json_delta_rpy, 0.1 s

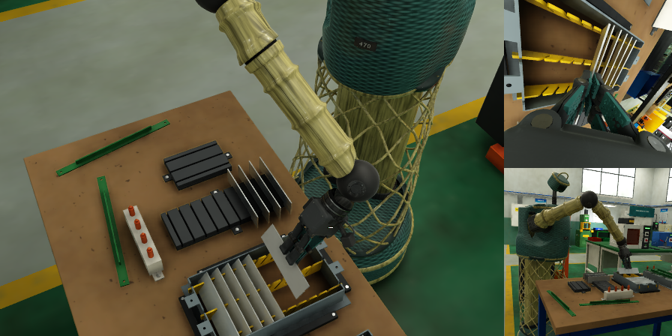R 767 62 112, 46 -38 -80, 65 -47 60, 2. Base. Camera 1397 291 1166, -58 -30 -76, -46 89 0

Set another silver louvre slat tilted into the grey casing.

{"arm": {"position": {"x": 3.5, "y": 2.9, "z": -2.8}, "rotation": {"roll": -0.6, "pitch": -0.6, "yaw": -0.1}, "grip": 0.00}}
